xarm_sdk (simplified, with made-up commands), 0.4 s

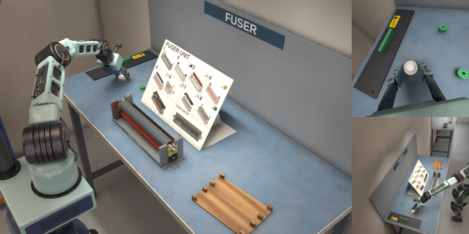R 588 607 25, 49 31 -82, 53 -85 0, 43. Base. Camera -149 -879 1013, 46 65 -61, 81 -59 -2
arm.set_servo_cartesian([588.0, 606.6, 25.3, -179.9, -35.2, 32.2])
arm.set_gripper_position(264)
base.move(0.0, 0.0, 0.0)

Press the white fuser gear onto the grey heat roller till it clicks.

arm.set_servo_cartesian([588.3, 606.3, 25.2, -179.9, -35.1, 32.1])
arm.set_gripper_position(213)
base.move(-0.1, -0.1, 0.0)
